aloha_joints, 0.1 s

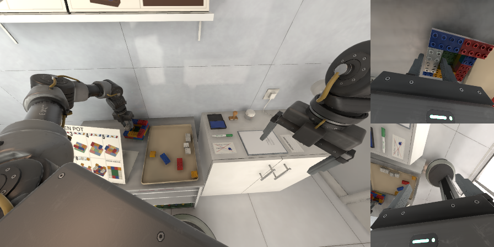R joints 135 24 -103 128 -68 36 -133, 381 -145 404, 0 0 -100, -51 -86 0, 110. L joints 89 60 -121 67 -60 11 -65, 492 609 62, 0 0 -100, 26 -97 0, 42. Torso joints 750. Base. Camera 124 32 686, 63 27 -73, 39 -92 0
[1.546, 1.050, -2.106, 1.163, -1.044, 0.196, -1.142, 0.39, 2.363, 0.420, -1.789, 2.238, -1.190, 0.635, -2.321, 1.00, 0.750, 0.000, 0.000, 0.000]

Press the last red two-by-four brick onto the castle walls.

[1.568, 1.059, -2.103, 1.177, -1.064, 0.192, -1.143, 0.39, 2.363, 0.421, -1.789, 2.239, -1.190, 0.635, -2.320, 1.00, 0.750, 0.000, 0.000, 0.000]
